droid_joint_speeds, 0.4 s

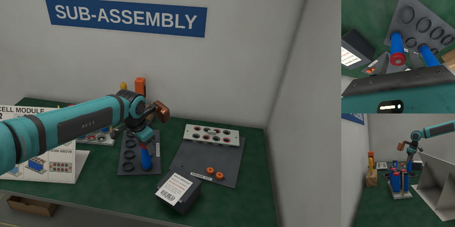R joints 16 -8 113 -4 61 16, 595 -171 918, 22 -12 -97, 51 86 0, 53. Camera -72 -461 1587, 78 23 -58, 30 -95 2

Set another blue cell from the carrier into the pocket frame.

[0.00, 0.00, 0.00, 0.00, 0.00, 0.00, 1.00]
